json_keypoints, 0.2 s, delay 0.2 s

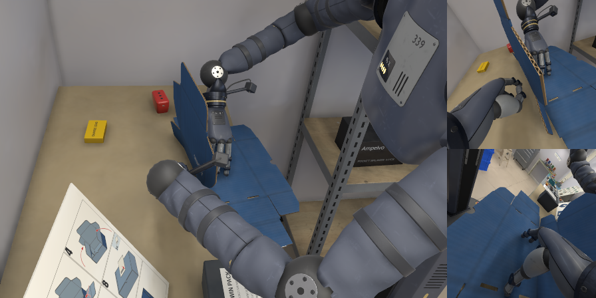R 376 -248 13, 7 5 -100, -18 98 4, 96, tips 17 -16 120, 24 106 124, -6 108 125, -10 40 67, -21 39 59. L 448 -57 55, -31 -14 -94, -31 95 -4, 0, tips 33 -78 94, 29 -110 121, 5 -40 64, -10 -37 59, -22 -38 54. Base. Camera 457 594 723, -9 -78 -63, -100 4 8
{"right": {"points": [368.0, -254.0, 132.2, 386.5, -305.1, 10.4, 365.2, -191.2, 14.7], "thumb": [16.9, -16.2, 120.3], "index": [23.9, 106.1, 123.8], "middle": [-6.3, 108.5, 124.5], "ring": [-10.2, 39.9, 66.6], "little": [-21.1, 38.8, 59.5]}, "left": {"points": [485.7, -40.6, 167.4, 445.0, -47.9, 54.3, 451.2, -66.9, 55.0], "thumb": [33.2, -78.3, 94.4], "index": [28.8, -110.3, 121.2], "middle": [5.4, -39.9, 63.8], "ring": [-9.6, -37.2, 58.7], "little": [-22.1, -37.5, 54.0]}, "base": [0.0, 0.0, 0.000]}

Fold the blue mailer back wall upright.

{"right": {"points": [369.2, -256.0, 118.3, 385.7, -310.6, -1.8, 364.8, -198.2, -1.4], "thumb": [13.2, -15.4, 120.4], "index": [23.9, 104.4, 124.7], "middle": [4.1, 93.5, 127.7], "ring": [-10.4, 40.0, 67.0], "little": [-21.5, 38.8, 59.3]}, "left": {"points": [487.6, -41.0, 166.1, 446.6, -48.2, 53.1, 452.9, -67.2, 53.8], "thumb": [33.1, -78.2, 94.4], "index": [28.7, -110.2, 121.3], "middle": [5.4, -39.8, 63.5], "ring": [-9.4, -37.7, 59.4], "little": [-22.0, -37.5, 53.9]}, "base": [-0.1, 0.0, 0.000]}
